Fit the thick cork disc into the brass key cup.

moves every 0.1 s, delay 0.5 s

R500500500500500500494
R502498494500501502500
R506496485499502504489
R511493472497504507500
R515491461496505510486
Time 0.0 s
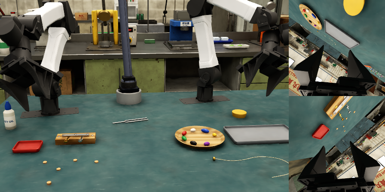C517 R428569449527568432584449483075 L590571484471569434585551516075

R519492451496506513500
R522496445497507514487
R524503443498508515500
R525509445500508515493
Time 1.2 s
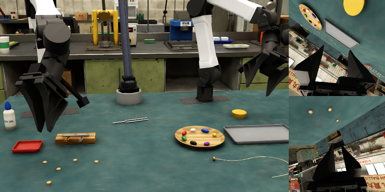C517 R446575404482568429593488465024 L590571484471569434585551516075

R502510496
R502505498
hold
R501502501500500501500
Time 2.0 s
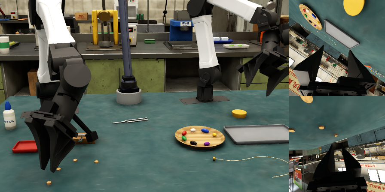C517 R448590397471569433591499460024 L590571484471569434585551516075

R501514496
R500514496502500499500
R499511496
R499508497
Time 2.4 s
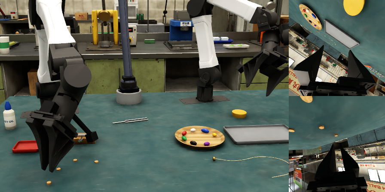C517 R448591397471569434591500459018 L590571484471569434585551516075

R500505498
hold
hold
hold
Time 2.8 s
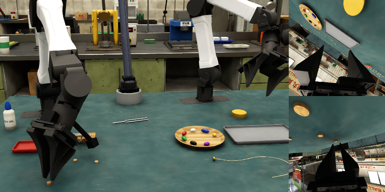C517 R448595396471571436591500459018 L590571484471569434585551516075

hold
R499503501500500500497
R499503501500500500496
R498503500501500500497
hold
R500501500500500500497
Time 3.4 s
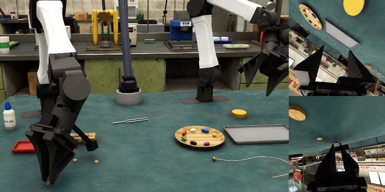C517 R448596395471570435591500459018 L590571484471569434585551516075

hold
R498501500500500501497
hold
hold
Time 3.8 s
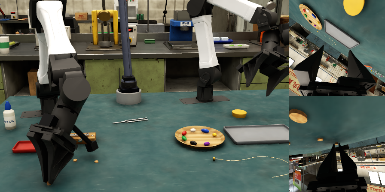C517 R447597396471571435591500459012 L590571484471569434585551516075

R499501500500501500500
hold
hold
R499491500502497500500
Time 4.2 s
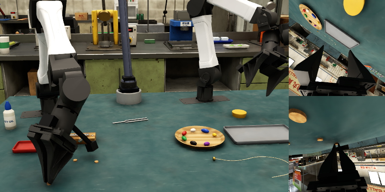C517 R448597396471570435592500460008 L590571484471569434585551516075

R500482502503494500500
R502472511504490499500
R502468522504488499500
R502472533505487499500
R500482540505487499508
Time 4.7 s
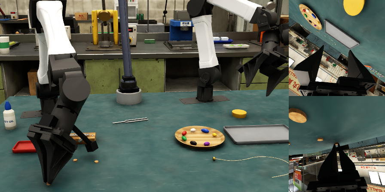C517 R448596395471571435591500459008 L590571484471569434585551516075

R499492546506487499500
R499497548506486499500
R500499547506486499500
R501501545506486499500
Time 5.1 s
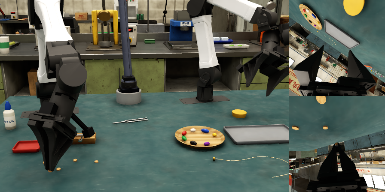C517 R449587401481574436596501473009 L590571484471569434585551516075

R501504541506488500500
R500507535505490500500
R500509525504492500500
R500509517503494500500
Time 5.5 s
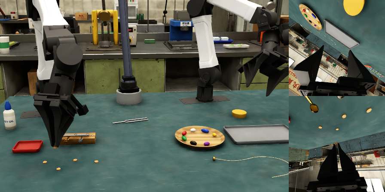C517 R448583418493579439600501490009 L590571484471569434585551516075

R501507509
R501504504500498499500
R501502501
R501501501500499500500
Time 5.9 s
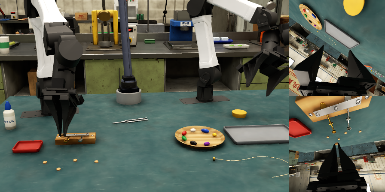C517 R449585432503583444600501505009 L590571484471569434585551516075

hold
hold
R499502499501501500500
R499504499502502500500
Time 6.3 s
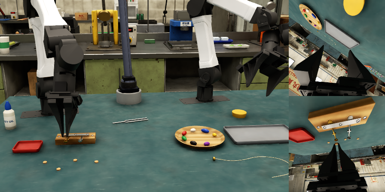C517 R449587435505584446600500509009 L590571484471569434585551516075

R500504499
hold
hold
hold
R500500499
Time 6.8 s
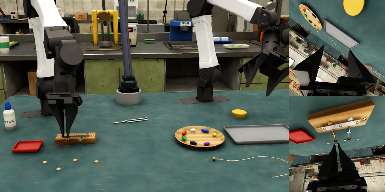C517 R449588435504585447600500509009 L590571484471569434585551516075

hold
R499502499
R500503499
R500503499
R499503498500500500500
R499502498
R499502497
R500503497498500500500
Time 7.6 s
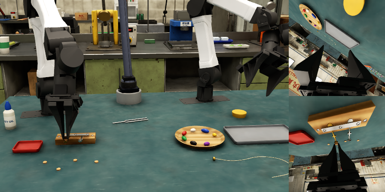C517 R448589435504585447600500508009 L590571484471569434585551516075

R500502497496500500500
R499503497491500499500
R498503498488501499500
R498503498490501500500
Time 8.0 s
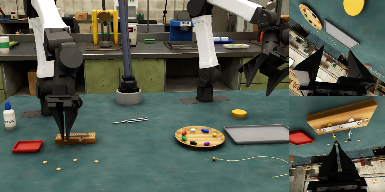C517 R448589435504585448600500508009 L590571484471569434585551516075

R498503498495501501500
hold
R498503498
R498503498499501500490
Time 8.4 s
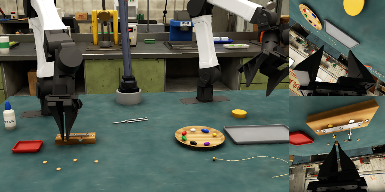C517 R449589435506580440600499509009 L590571484471569434585551516075

R500502499
R500501500500500501510
hold
hold
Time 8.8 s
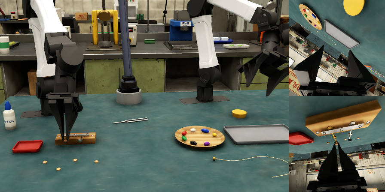C517 R448589435506578437600500508009 L590571484471569434585551516075

hold
hold
hold
R500491500499500500512
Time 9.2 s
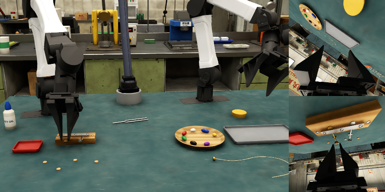C517 R449589435506578437600500509018 L590571484471569434585551516075

R500478503499500500540
R499461509
R499450515498500500531
R499450519
R499461519498501500500
R498478513
hold
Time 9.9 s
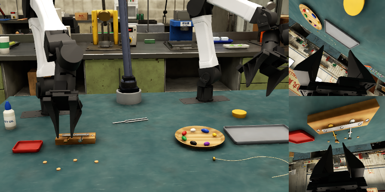C517 R448585436506577437600500509055 L590571484471569434585551516075

R499497502500500500500
hold
hold
hold
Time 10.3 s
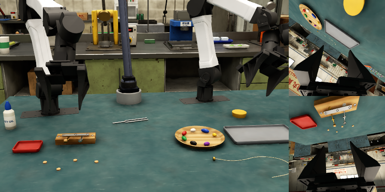C517 R448568443506576435600500509075 L590571484471569434585551516075

hold
hold
hold
hold
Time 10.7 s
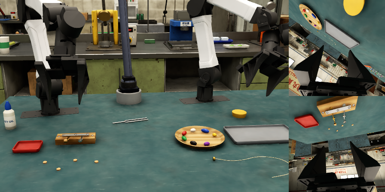C517 R448567444506576435600500508075 L590571484471569434585551516075

hold
hold
hold
hold
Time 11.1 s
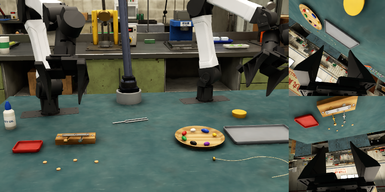C517 R448567444506576435600500508075 L590571484471569434585551516075

hold
hold
hold
hold
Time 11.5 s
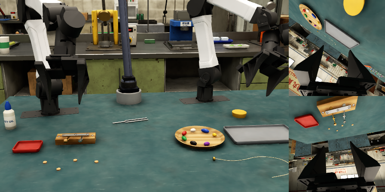C517 R448567444506576435600500508075 L590571484471569434585551516075

done
